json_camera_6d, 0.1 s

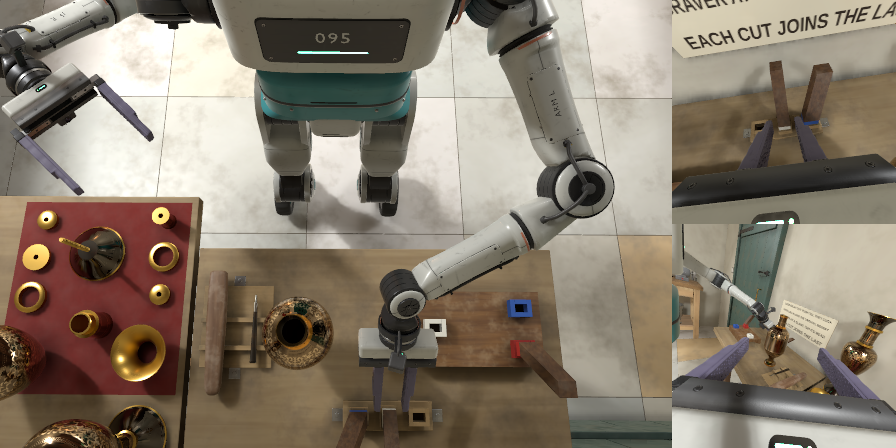R -363 -105 744, 73 68 -8, -67 67 -33, 128. L 103 331 856, -1 86 51, -100 -1 0, 40. Base. Camera 1007, 0 -25 -97
{"right": {"position": [-0.363, -0.105, 0.744], "rotation": [0.174, -0.290, -0.941, -0.665, 0.670, -0.329], "gripper": 0.128}, "left": {"position": [0.103, 0.331, 0.856], "rotation": [-0.005, 0.512, -0.859, -1.000, -0.009, 0.001], "gripper": 0.040}, "base": [0.000, 0.000, 0.000]}

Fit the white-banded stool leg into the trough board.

{"right": {"position": [-0.363, -0.105, 0.744], "rotation": [0.174, -0.290, -0.941, -0.665, 0.670, -0.329], "gripper": 0.128}, "left": {"position": [0.104, 0.336, 0.858], "rotation": [-0.005, 0.512, -0.859, -1.000, -0.008, 0.000], "gripper": 0.040}, "base": [0.000, 0.000, 0.000]}
